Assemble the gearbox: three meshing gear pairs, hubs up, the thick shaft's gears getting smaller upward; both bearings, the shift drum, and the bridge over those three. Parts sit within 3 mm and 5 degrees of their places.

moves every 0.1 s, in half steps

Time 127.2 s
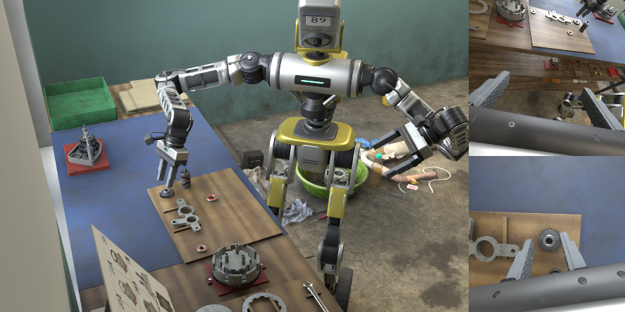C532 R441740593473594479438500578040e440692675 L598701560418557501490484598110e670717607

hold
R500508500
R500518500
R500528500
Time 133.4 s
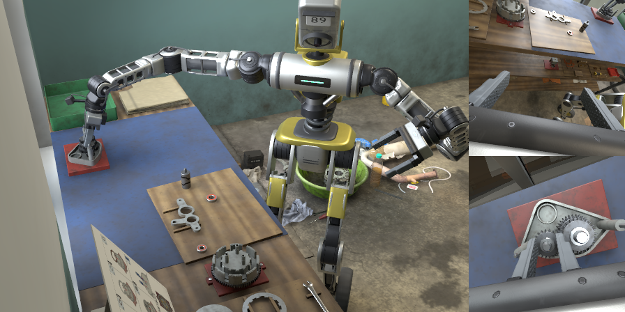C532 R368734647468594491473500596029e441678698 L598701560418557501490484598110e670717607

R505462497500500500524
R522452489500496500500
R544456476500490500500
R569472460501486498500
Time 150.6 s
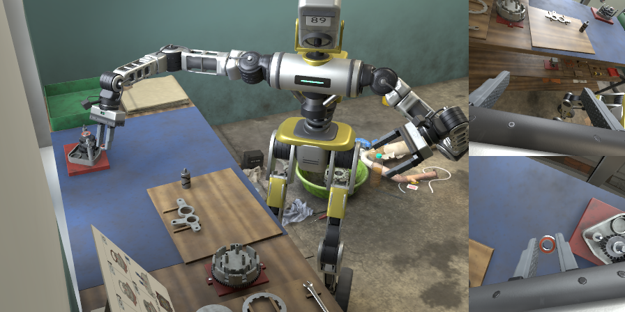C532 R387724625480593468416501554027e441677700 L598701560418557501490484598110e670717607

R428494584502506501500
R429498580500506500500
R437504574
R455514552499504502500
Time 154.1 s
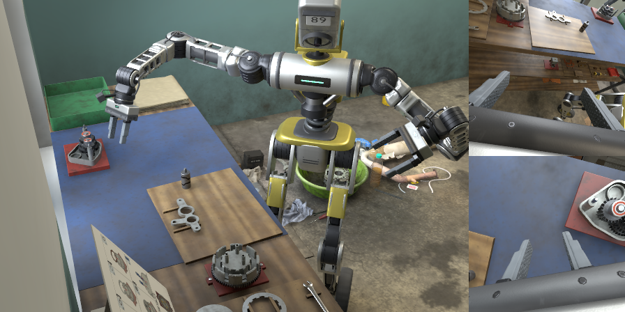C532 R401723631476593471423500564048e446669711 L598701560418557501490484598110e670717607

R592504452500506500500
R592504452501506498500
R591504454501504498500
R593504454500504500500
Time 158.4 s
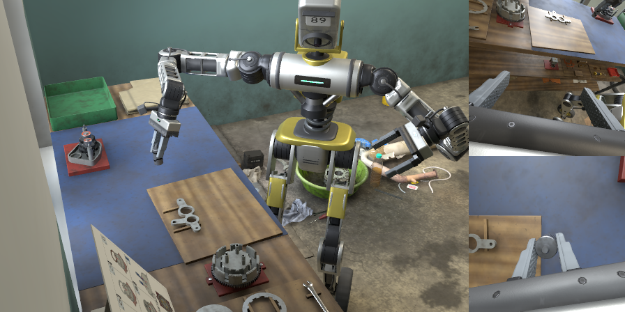C532 R431725614470593478441500581029e441679696 L598701560418557501490484598110e670717607

R399476543500512500500
R399476543500512500500
R400478542499512502500
R400478542499512502500
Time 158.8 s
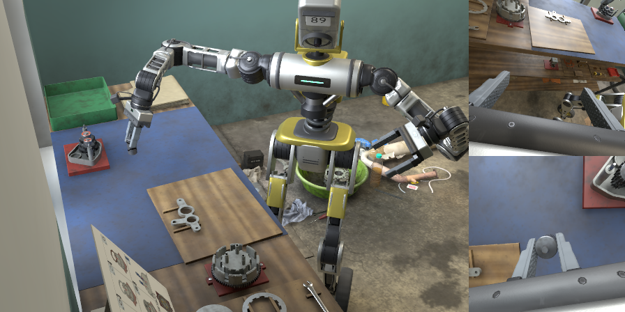C532 R409720623468593480449501586029e443674703 L598701560418557501490484598110e670717607

R401478544500512500500
R401476544500512500500
R400478542499512502500
R400478540501512502500
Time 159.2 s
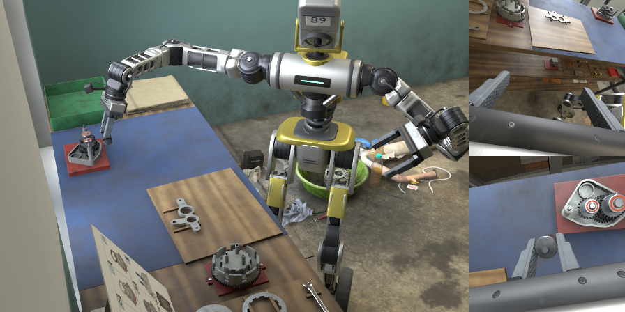C532 R387716632467593483456501590029e443674703 L598701560418557501490484598110e670717607

R400480542501512502500
R400486542499512502500
R400502542499514502500
R407524539500512500500
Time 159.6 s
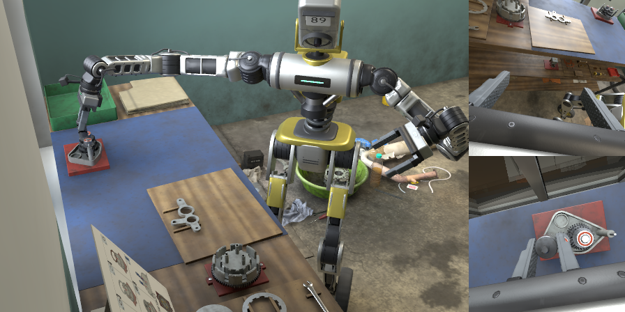C532 R365715641465593486465501594029e440680693 L598701560418557501490484598110e670717607

R428552528502512501500
R452568518501510502500
R475558510501508502500
R491538504
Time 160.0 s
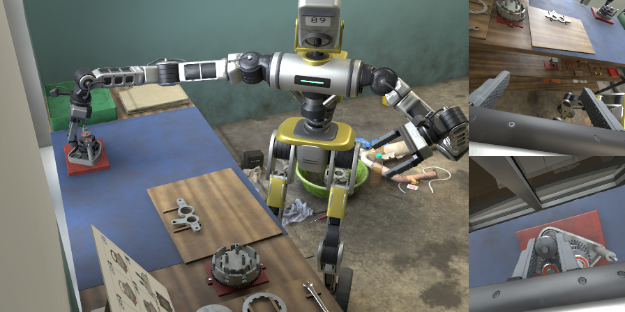C532 R355727645465593489471501596029e439685684 L598701560418557501490484598110e670717607

R498518499
R501504498499502502500
hold
R502498501500500500500
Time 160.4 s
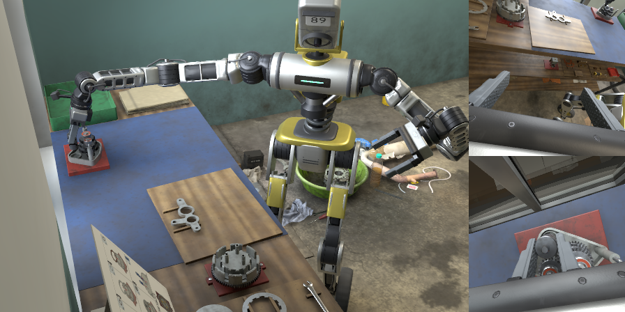C532 R355729645464592489472500596029e439686684 L598701560418557501490484598110e670717607

R500500500
R500508500
R500520500
R500528500
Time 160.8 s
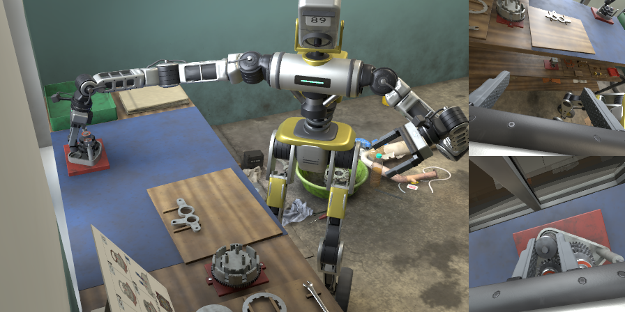C532 R355732645464593489472500596029e439686684 L598701560418557501490484598110e670717607

R502530501e500500506
R502524501
R500516500
R500514500
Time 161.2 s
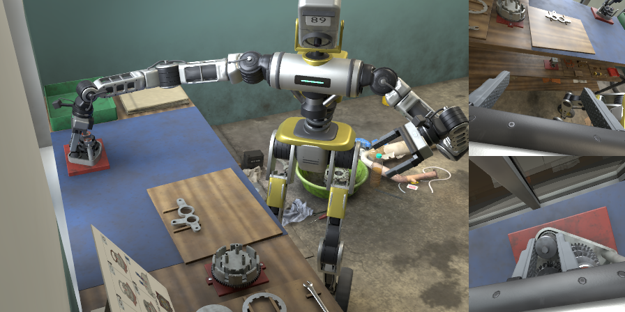C532 R355737645464593489472501596029e439687685 L598701560418557501490484598110e670717607

R500514500
hold
hold
hold
R500500500500500500510
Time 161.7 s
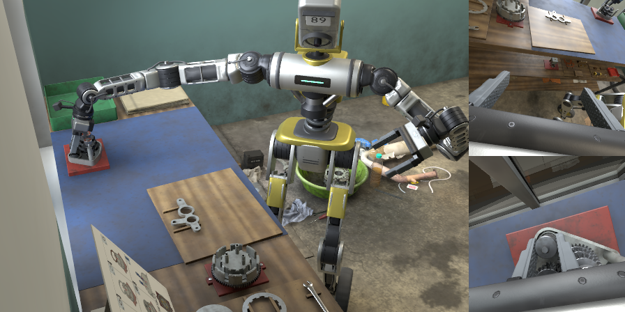C532 R355739645464593489472500596029e439688684 L598701560418557501490484598110e670717607

R500500500500500500508
hold
hold
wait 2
R500482500
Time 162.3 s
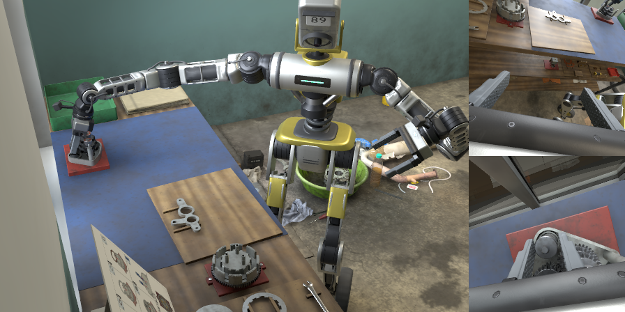C532 R355739645464593489472500596037e439688684 L598701560418557501490484598110e670717607

R502458499
R505430495
R513416489500500500495
R536430466
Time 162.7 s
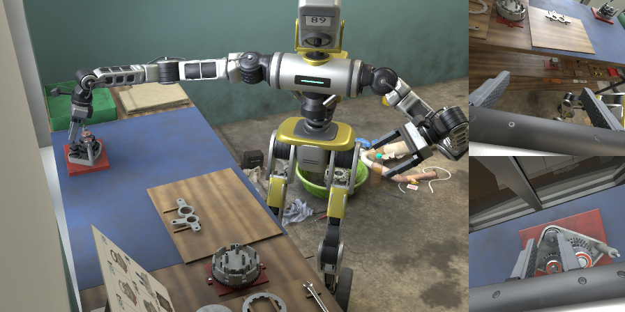C532 R358723643464592489472500596032e439684685 L598701560418557501490484598110e670717607

R561458444501502498500
R577486429
R582502425501502498500
R582512425501502496500
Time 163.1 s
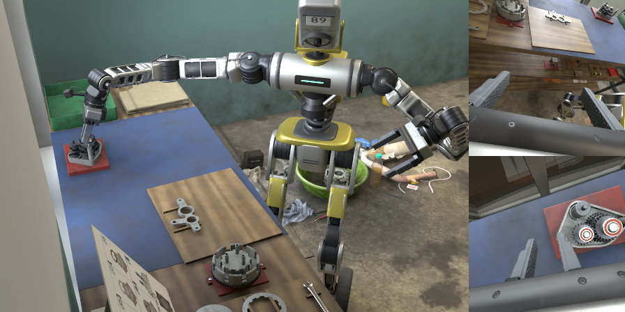C532 R374720628464593490473500596032e439683688 L598701560418557501490484598110e670717607

R582516425
R583520423
R582520425501502498500
R582518425501502496500
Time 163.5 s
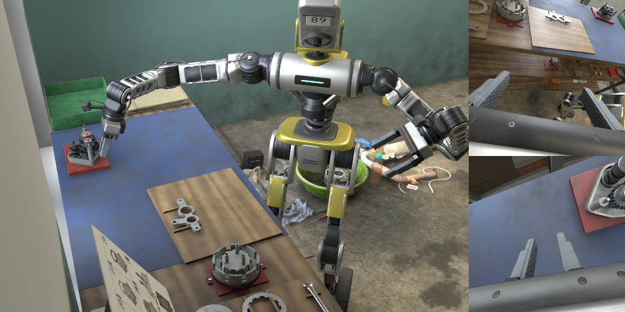C532 R392724612465593491475500597032e439687683 L598701560418557501490484598110e670717607

R580516424
R580516424499502498500
R580516426
R582518425501500498500
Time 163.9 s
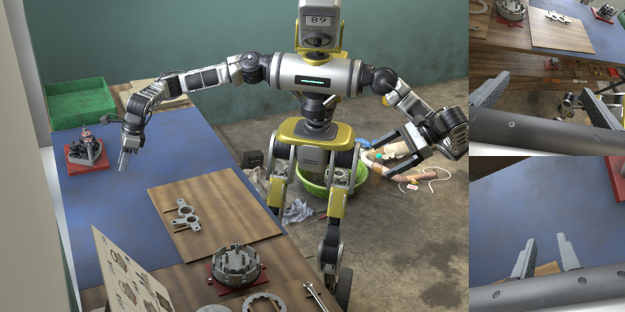C532 R410728595467594491476501597032e440692671 L598701560418557501490484598110e670717607

R582518425501500496500
R580516424501502498500
R580516426501502498500
R580516426501502498500
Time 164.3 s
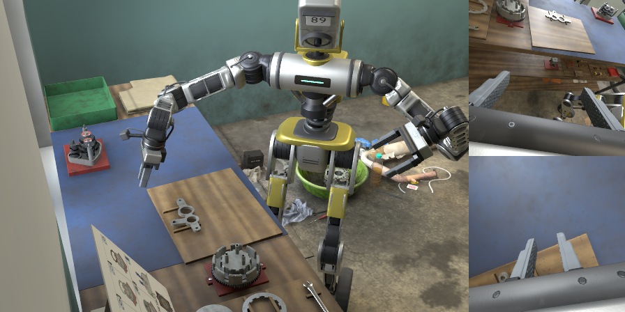C532 R428731579468595492477500597032e445697655 L598701560418557501490484598110e670717607

R580518426
R582518425501500498500
R582520427501500498500
R575522429501502498500
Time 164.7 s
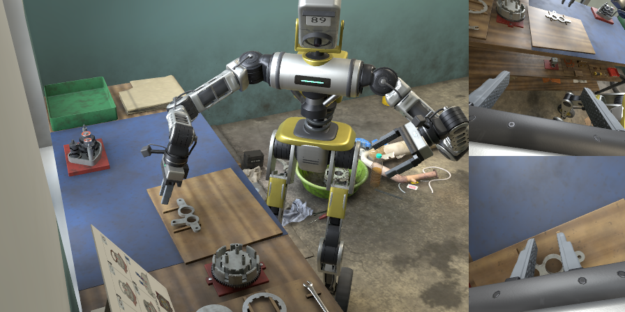C532 R446736563469595493478500597032e454700639 L598701560418557501490484598110e670717607

R567526437
R549524455
R527522476
R511512490
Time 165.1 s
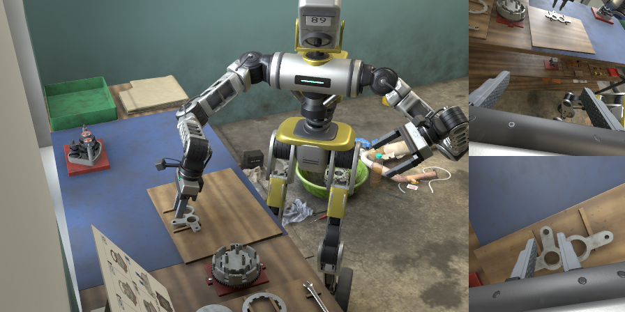C532 R455740555470595494478500598032e463701629 L598701560418557501490484598110e670717607

hold
R500500500
hold
R500502500
R500510500
R500518500
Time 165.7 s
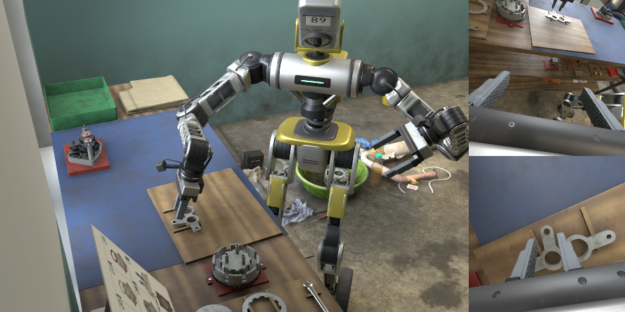C532 R455741555470595493478500598032e463701629 L598701560418557501490484598110e670717607

R500528500
R500532500
R500528500
R500518500
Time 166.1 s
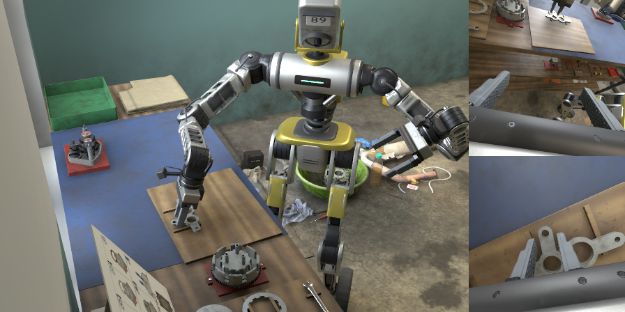C532 R455748555470595494478500598032e464704629 L598701560418557501490484598110e670717607

R500508500
hold
hold
R500500500500500500468
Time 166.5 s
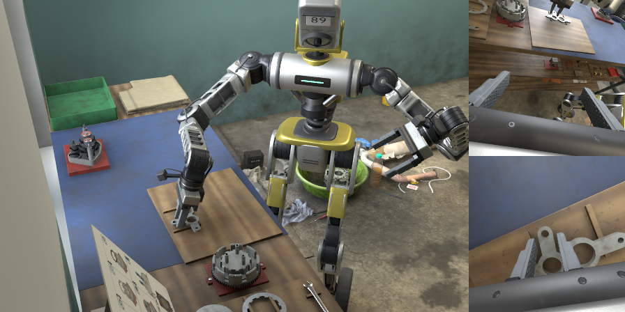C532 R455749555470595493478500598032e464704630 L598701560418557501490484598110e670717607

hold
hold
hold
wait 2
R498480501
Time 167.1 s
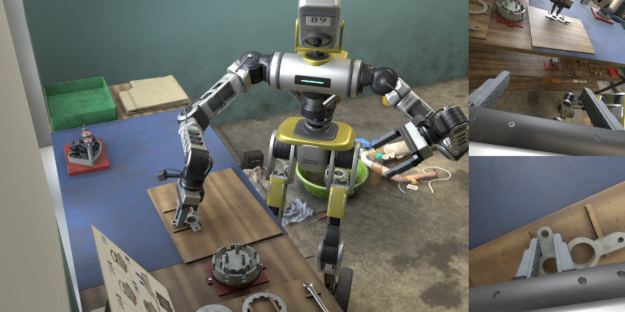C532 R455748555470595494478500598022e464704630 L598701560418557501490484598110e670717607

R492460506
R472442526498502499500
R450438549
R433448565501502498500
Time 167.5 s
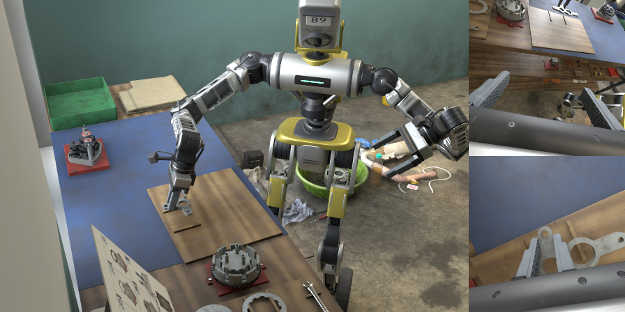C532 R447736562470595493479501598022e458700634 L598701560418557501490484598110e670717607

R425464573
R422478576502502501500
R422484576
R422486576500502500500
